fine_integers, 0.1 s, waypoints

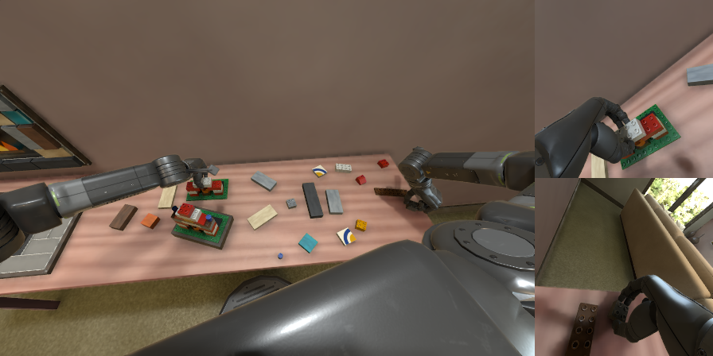R 191 -663 23, 0 0 -100, -72 -69 0, 33, tips 15 23 124, 24 71 125, 7 70 125, -10 41 66, -21 39 59. L 522 60 88, 1 1 -100, -96 28 -1, 26, tips 15 -26 124, 24 -67 125, 7 -67 125, -11 -42 56, -22 -42 51. Base. Head -20 54. Camera 59 -28 664, 55 -20 -81, -34 -94 0
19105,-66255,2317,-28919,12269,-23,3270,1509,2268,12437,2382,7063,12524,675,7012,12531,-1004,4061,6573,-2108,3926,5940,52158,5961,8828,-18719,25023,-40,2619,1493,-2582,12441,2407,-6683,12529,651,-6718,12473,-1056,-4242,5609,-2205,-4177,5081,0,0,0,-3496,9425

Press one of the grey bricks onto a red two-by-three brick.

19198,-66258,2209,-28906,12261,-23,2448,1509,2663,12437,2382,6555,12525,676,6507,12532,-1007,4060,6581,-2161,3929,5968,51978,6029,7686,-18747,25032,18,1190,1757,-4686,11840,2273,-5555,12241,548,-5832,12165,-1077,-4264,5584,-2165,-4176,5075,-10,-8,-2,-3474,9395
